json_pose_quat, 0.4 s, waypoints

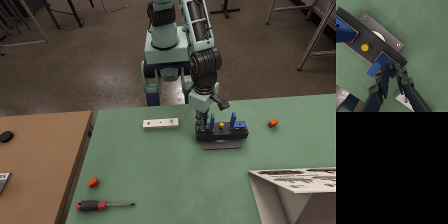R 495 138 104, 1 0 -100, 82 -58 1, 17. Base. Camera 925 68 705, -63 -8 -77, 0 99 -10
{"arm": {"position": [0.495, 0.138, 0.104], "rotation": [0.002, 0.889, 0.459, 0.004], "gripper": 0.017}, "base": [0.000, 0.000, 0.000]}

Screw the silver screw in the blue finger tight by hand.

{"arm": {"position": [0.501, 0.137, 0.104], "rotation": [0.002, 0.590, 0.807, 0.002], "gripper": 0.015}}
